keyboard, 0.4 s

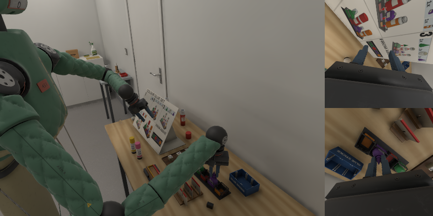R 193 686 684, 0 100 0, -98 0 19, 15. L -129 574 1056, 50 86 3, 84 -48 -25, 60. Base. Camera 756, -3 44 90, 100 7 0

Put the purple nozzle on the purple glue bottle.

R> r3 w1 z13
